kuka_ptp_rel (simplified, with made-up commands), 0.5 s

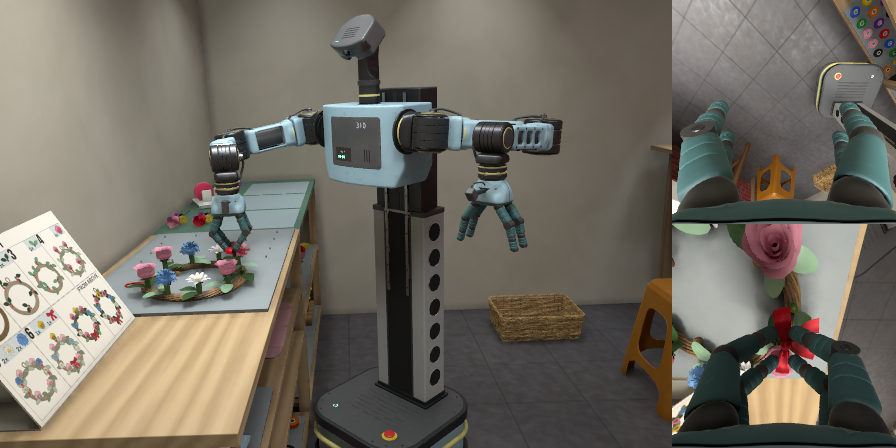R joints 82 18 -84 78 -98 92 102, 520 -49 118, 1 0 -100, -73 68 -1, 9, tips 19 -13 130, 19 13 130, -19 12 130, -19 -13 129. L joints 96 134 -90 131 -91 96 -93, 203 501 158, 0 0 -100, 0 -100 0, 112, tips 19 66 131, 19 -66 131, -19 -66 131, -19 66 131. Torso joints 679. Base. Camera 1250 1149 513, -65 -72 -25, -73 68 -5

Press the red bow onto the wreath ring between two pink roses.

R: PTP_REL {A1 -0.84, A2 1.79, A3 -0.30, A4 3.01, A5 -0.09, A6 -0.22, A7 1.30}
R: GRIP(0.0)
